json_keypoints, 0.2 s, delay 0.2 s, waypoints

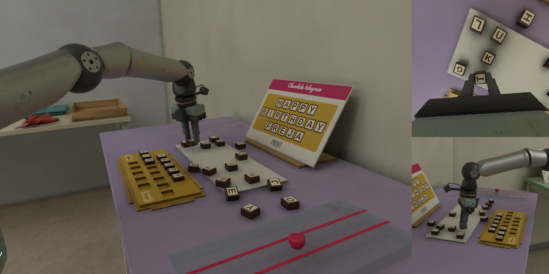R 628 478 49, 12 7 -99, 50 -87 0, 27. Camera 325 -421 322, 35 90 -27, 93 -38 -4
{"arm": {"points": [613.4, 469.9, 167.5, 615.9, 498.3, 48.6, 639.3, 457.7, 48.6]}}

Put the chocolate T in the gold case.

{"arm": {"points": [582.7, 453.6, 185.8, 592.5, 478.0, 66.7, 596.5, 434.3, 66.2]}}
